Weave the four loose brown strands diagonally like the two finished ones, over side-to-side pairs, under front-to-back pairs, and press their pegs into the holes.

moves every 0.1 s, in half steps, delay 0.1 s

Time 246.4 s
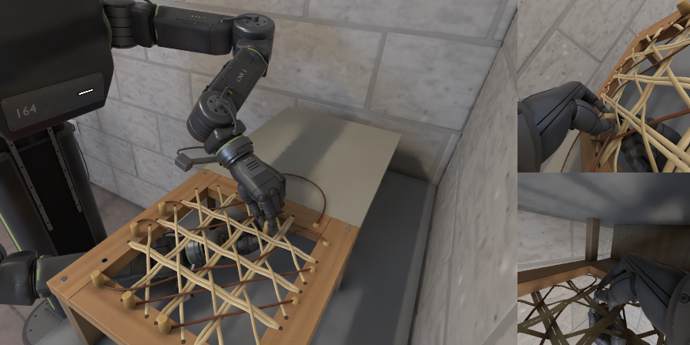C534 R504598345562431464574538555000t513532604i514546606m506537554r492534550l482533545e390600327 L505590346528595486439529574002t513471604i513450605m506462552r491464547l482465543e496538442

Rm500501499r500501498l500501499
hold
hold
hold
Rr499501499l500501499
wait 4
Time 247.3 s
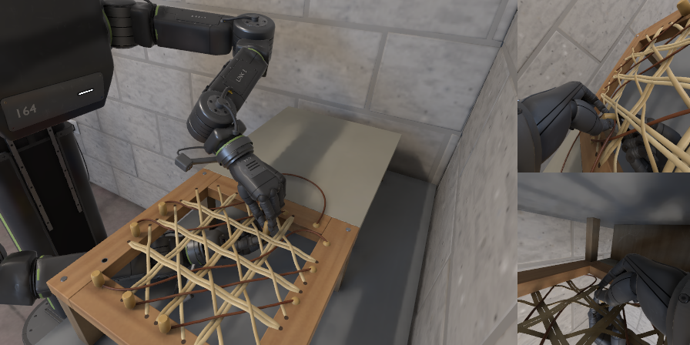C534 R504598345562431464574538555000t513532604i514546606m506537553r491535547l482535543e390600327 L505590346528595486439529574002t513471604i513450605m506462552r491464547l482465543e496538442

hold
hold
hold
hold
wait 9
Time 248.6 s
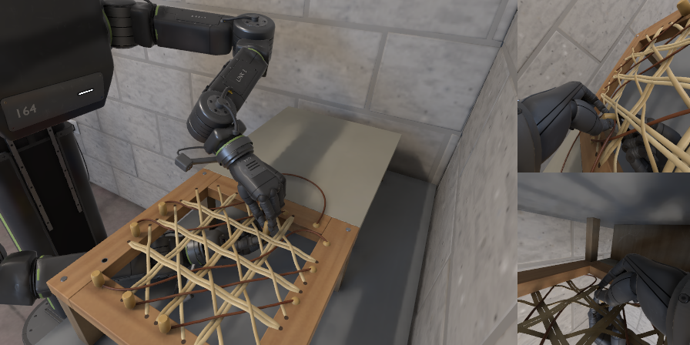C534 R504598345562431464574538555000t513532604i514546606m506537553r491535547l482535543e390600327 L505590346528595486439529574002t513471604i513450605m506462552r491464547l482465543e496538442

hold
hold
hold
hold
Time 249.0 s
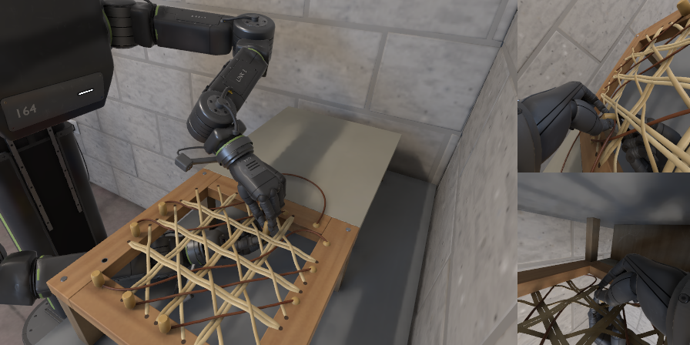C534 R504598345562431464574538555000t513532604i514546606m506537553r491535547l482535543e390600327 L505590346528595486439529574002t513471604i513450605m506462552r491464547l482465543e496538442

hold
hold
hold
hold
hold
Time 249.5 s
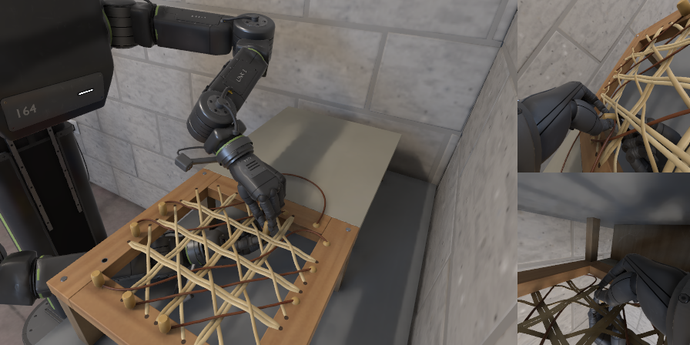C534 R504598345562431464574538555000t513532604i514546606m506537553r491535547l482535543e390600327 L505590346528595486439529574002t513471604i513450605m506462552r491464547l482465543e496538442

hold
hold
hold
hold
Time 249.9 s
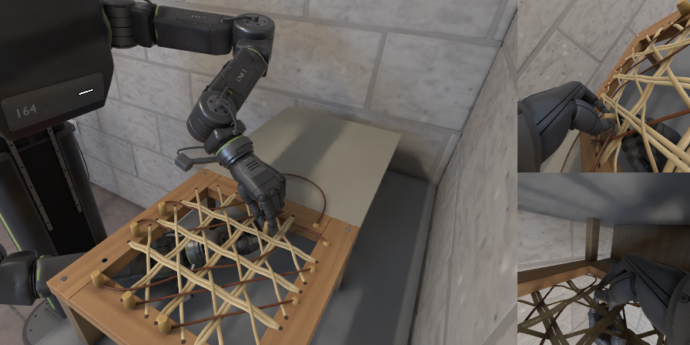C534 R504598345562431464574538555000t513532604i514546606m506537553r491535547l482535543e390600327 L505590346528595486439529574002t513471604i513450605m506462552r491464547l482465543e496538442

hold
hold
hold
hold
hold
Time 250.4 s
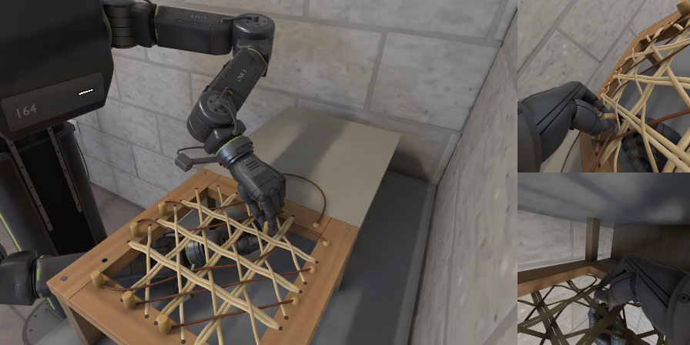C534 R504598345562431464574538555000t513532604i514546606m506537553r491535547l482535543e390600327 L505590346528595486439529574002t513471604i513450605m506462552r491464547l482465543e496538442

hold
hold
hold
hold
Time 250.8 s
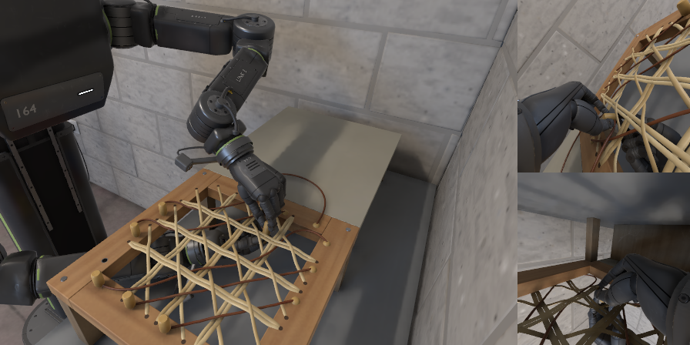C534 R504598345562431464574538555000t513532604i514546606m506537553r491535547l482535543e390600327 L505590346528595486439529574002t513471604i513450605m506462552r491464547l482465543e496538442

hold
hold
hold
hold
hold
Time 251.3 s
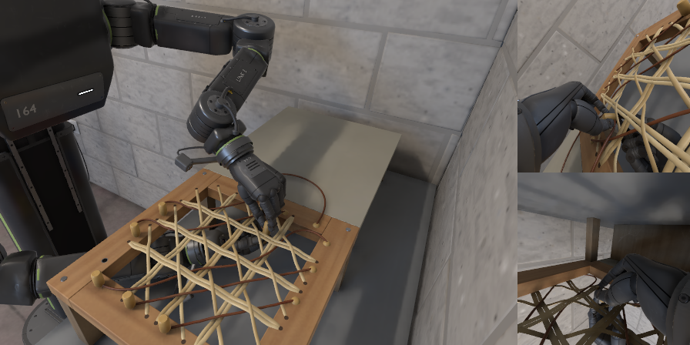C534 R504598345562431464574538555000t513532604i514546606m506537553r491535547l482535543e390600327 L505590346528595486439529574002t513471604i513450605m506462552r491464547l482465543e496538442

hold
hold
hold
hold
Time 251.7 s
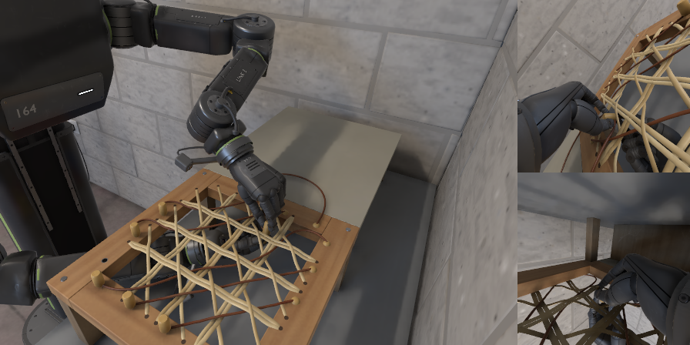C534 R504598345562431464574538555000t513532604i514546606m506537553r491535547l482535543e390600327 L505590346528595486439529574002t513471604i513450605m506462552r491464547l482465543e496538442

hold
hold
hold
hold
hold
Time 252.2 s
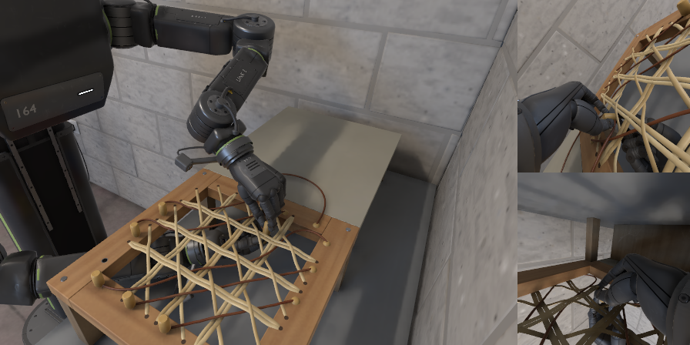C534 R504598345562431464574538555000t513532604i514546606m506537553r491535547l482535543e390600327 L505590346528595486439529574002t513471604i513450605m506462552r491464547l482465543e496538442

hold
hold
hold
hold
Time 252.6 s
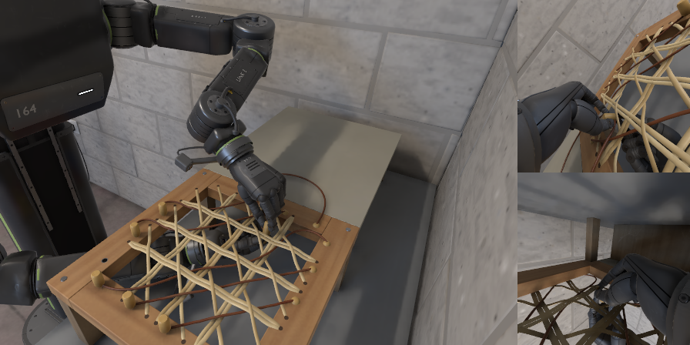C534 R504598345562431464574538555000t513532604i514546606m506537553r491535547l482535543e390600327 L505590346528595486439529574002t513471604i513450605m506462552r491464547l482465543e496538442

hold
hold
hold
hold
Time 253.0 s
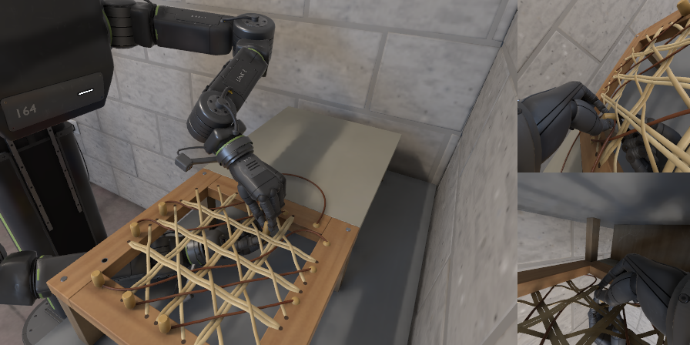C534 R504598345562431464574538555000t513532604i514546606m506537553r491535547l482535543e390600327 L505590346528595486439529574002t513471604i513450605m506462552r491464547l482465543e496538442

hold
hold
hold
hold
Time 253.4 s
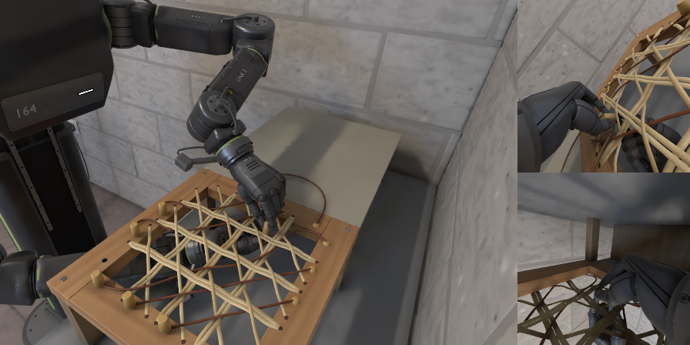C534 R504598345562431464574538555000t513532604i514546606m506537553r491535547l482535543e390600327 L505590346528595486439529574002t513471604i513450605m506462552r491464547l482465543e496538442

hold
hold
hold
hold
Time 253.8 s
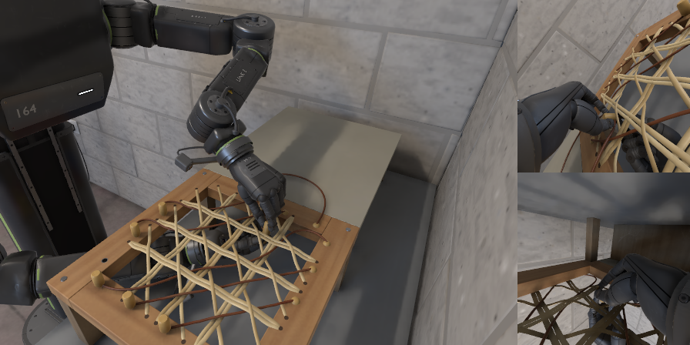C534 R504598345562431464574538555000t513532604i514546606m506537553r491535547l482535543e390600327 L505590346528595486439529574002t513471604i513450605m506462552r491464547l482465543e496538442

hold
hold
hold
hold
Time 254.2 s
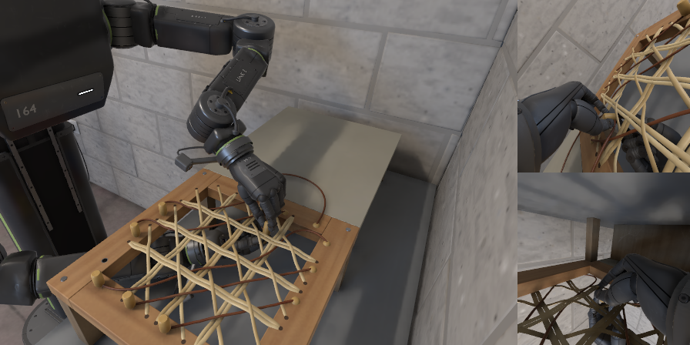C534 R504598345562431464574538555000t513532604i514546606m506537553r491535547l482535543e390600327 L505590346528595486439529574002t513471604i513450605m506462552r491464547l482465543e496538442

hold
hold
hold
hold
hold
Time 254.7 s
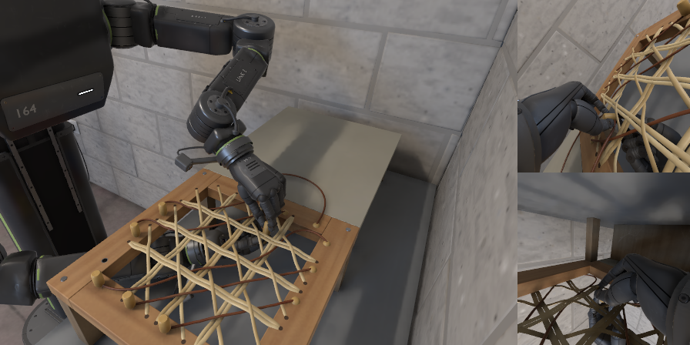C534 R504598345562431464574538555000t513532604i514546606m506537553r491535547l482535543e390600327 L505590346528595486439529574002t513471604i513450605m506462552r491464547l482465543e496538442

hold
hold
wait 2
Rt500509497i502490496r500501500
hold
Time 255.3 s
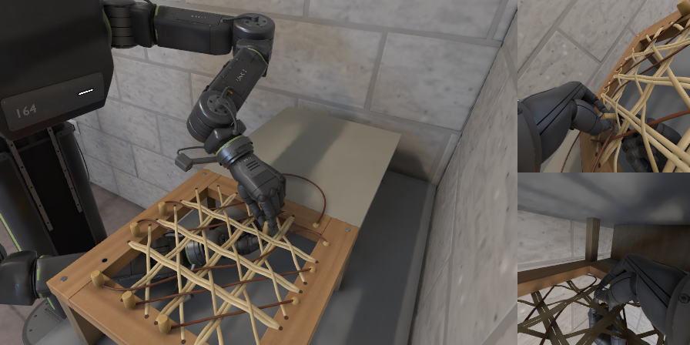C534 R504598345562431464574538555000t513532604i514546606m506537553r491535547l482535543e390600327 L505590346528595486439529574002t513471604i513450605m506462552r491464547l482465543e496538442

hold
hold
hold
hold
hold
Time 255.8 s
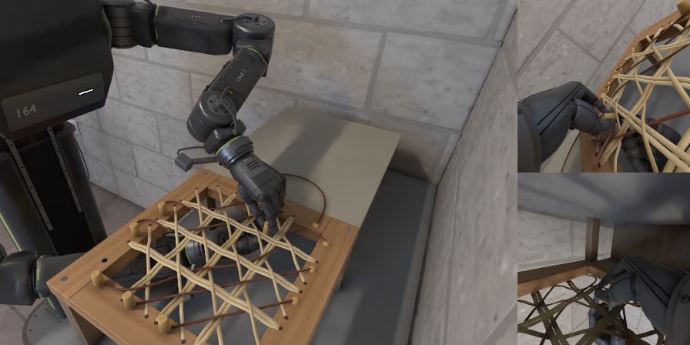C534 R504598345562431464574538555000t513532604i514546605m506537553r491536547l482535543e390600327 L505590346528595486439529574002t513471604i513450605m506462552r491464547l482465543e496538442

hold
hold
hold
hold
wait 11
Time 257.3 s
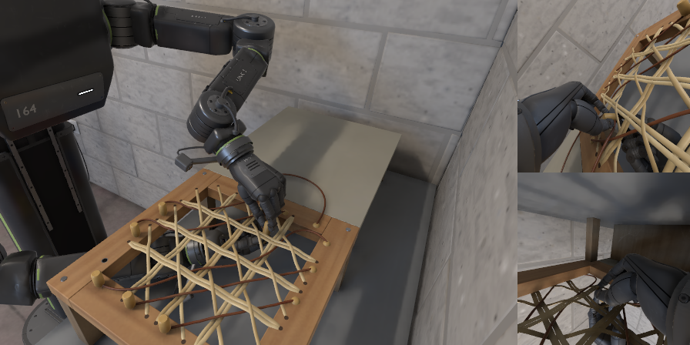C534 R504598345562431464574538555000t513532604i514546605m506537553r491536547l482535543e390600327 L505590346528595486439529574002t513471604i513450605m506462552r491464547l482465543e496538442

hold
hold
hold
hold
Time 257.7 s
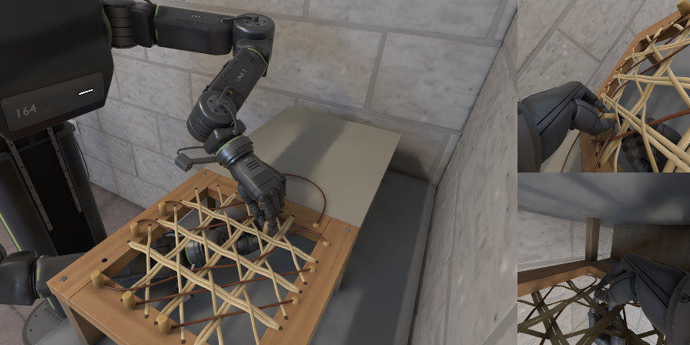C534 R504598345562431464574538555000t513532604i514546605m506537553r491536547l482535543e390600327 L505590346528595486439529574002t513471604i513450605m506462552r491464547l482465543e496538442

hold
Lt500493498i501507498m500500501r500500501l500500501
Lt500498499i500502499m500501504r500502503l500500502
Lt500502500i500498500m500500506r500503505l501502505
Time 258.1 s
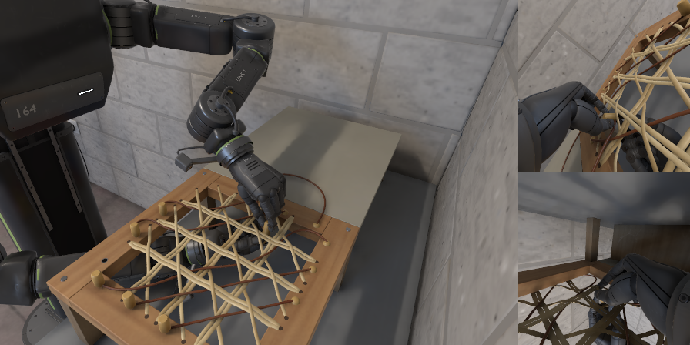C534 R504598345562431464574538555000t513532604i514546605m506537553r491536547l482535543e390600327 L505590346528595486439529574002t513471604i513450605m506462553r491464548l481465543e496538442

Lt500503500i500497500m500501505r500501504l501502506
Lr500500503
Lt500503500m500500502r500500502l500501502
R498506500501500506500 L497486505t500505500i499498500m500500502r500500502l500500501
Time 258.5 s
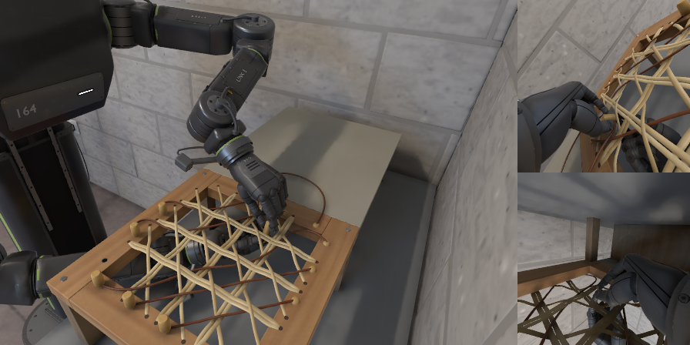C534 R504598345562431464574538555000t512532604i514546605m506537553r491536547l482535543e390600327 L505590346528595486439529574006t512474604i513447605m506463558r491466553l482467549e496538442

R496518501501500514500 L496468509
R494524499501500518500 L490464500505510503500m500500502r500500502
R491522494503504518500t503509497i501491497 L481474483512522508500t500500501i500499500
R483514485510510510500 L475486464516534511500t500499500m500500502
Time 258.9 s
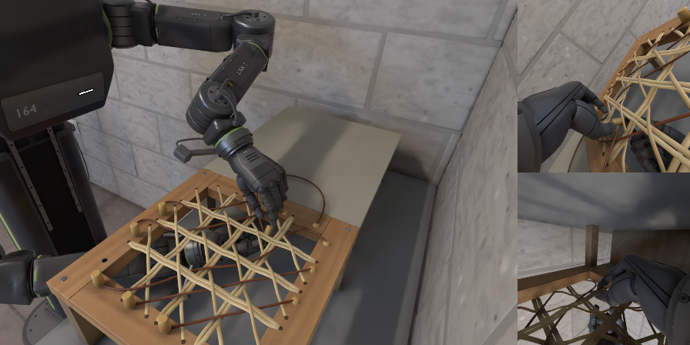C534 R504601345567436463571543555000t512532604i514546605m506537553r491536547l482535543e388601327 L504587347527595487441527576011t512478604i513445605m506463561r491466555l482467550e496536443

R473506472521520502500 L471494454519538513500
R465500464528526497500 L471496450519540513500t500499500
R460498461530530495500 L469498453519540513500
R468494467523526492500 L475496464514532510500e494474456
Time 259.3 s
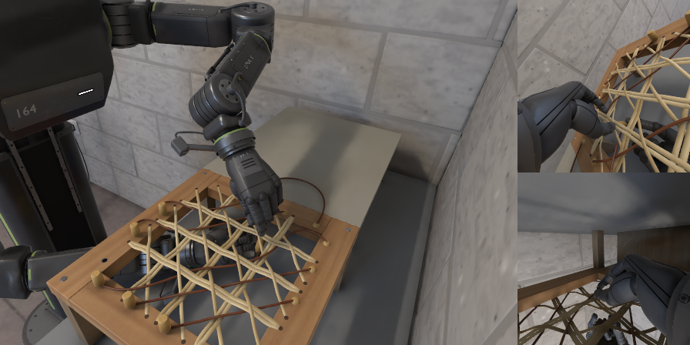C534 R500602340564442450576539552000t513532604i514546606m506537553r491536547l482535543e383604332 L500586340518598493457515589010t512477604i513445605m506463562r491466555l482467550e496531438

R478488480514516489500e493500516 L484496479509520506500
R488480490505508485500 L492496491
R495476497501504482500
R498478498499502484500
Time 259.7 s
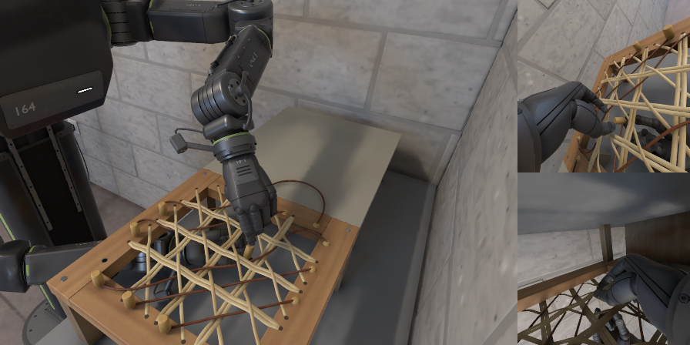C534 R496600336555443439583529548000t514532604i514546606m506537553r491536547l482535543e381604335 L497586336514599496467508594010t512477605i513445605m506463562r491466555l482467550e495528433

hold
R498494500499500494500
Rt500509497
hold
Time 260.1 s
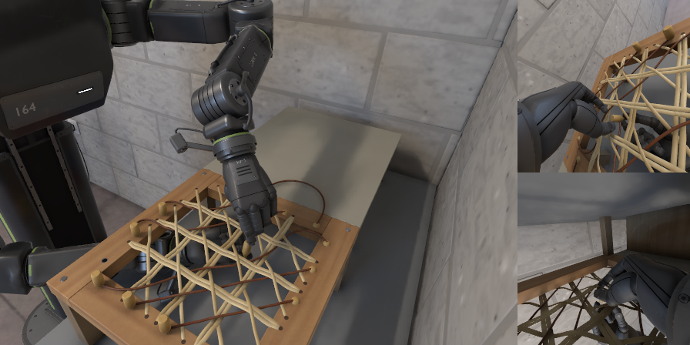C534 R496598336551439439585525547000t514532604i514546606m506537553r491536547l482535543e382604334 L497586336514599496467508594010t512477605i513445605m506463562r491466555l482467550e495528433

hold
hold
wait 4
L498510500498500498500
L498520500496500499500
